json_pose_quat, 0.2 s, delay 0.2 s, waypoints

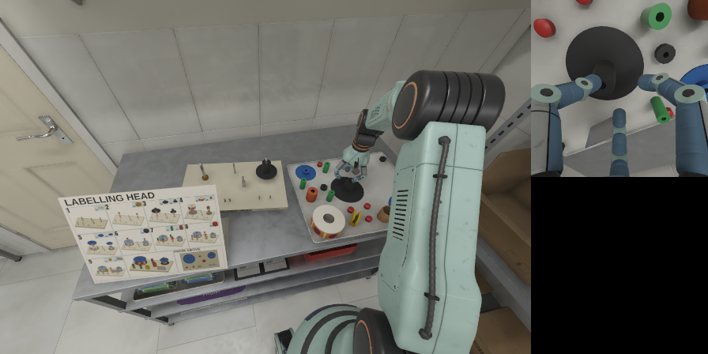R 512 -245 933, 0 1 -100, 87 49 1, 49, tips 0 -32 146, 28 17 147, -28 16 147. Base. Head -12 50. Camera 44 194 1564, 63 -14 -76, -21 -98 0
{"arm": {"position": [0.512, -0.245, 0.933], "rotation": [0.000, -0.505, -0.863, -0.004], "gripper": 0.049, "thumb": [0.000, -0.032, 0.146], "index": [0.028, 0.017, 0.147], "middle": [-0.028, 0.016, 0.147]}, "base": [0.000, 0.000, 0.000], "head": [-0.212, 0.865]}

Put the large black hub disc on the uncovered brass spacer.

{"arm": {"position": [0.502, -0.265, 0.929], "rotation": [-0.001, -0.522, -0.853, 0.001], "index": [0.028, 0.016, 0.147]}, "head": [-0.215, 0.864]}
